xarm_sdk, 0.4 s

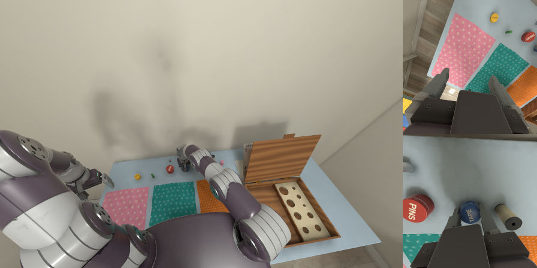R 545 38 27, 2 0 -100, 22 -98 0, 44. L 308 406 333, 1 0 -100, 34 -94 0, 94. Base. Camera 22 -9 932, 68 -9 -72, -14 -99 0
right.set_servo_cartesian([545.4, 37.7, 27.1, 179.8, -1.3, 12.7])
right.set_gripper_position(402)
left.set_servo_cartesian([307.6, 406.3, 332.9, -180.0, -0.3, 19.8])
left.set_gripper_position(850)
base.move(0.0, 0.0, 0.0)

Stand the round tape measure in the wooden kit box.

right.set_servo_cartesian([539.4, 33.7, 70.6, 179.8, -1.3, 12.7])
right.set_gripper_position(362)
left.set_servo_cartesian([307.6, 406.3, 333.0, -179.9, -0.3, 19.8])
base.move(0.1, 0.2, 0.0)
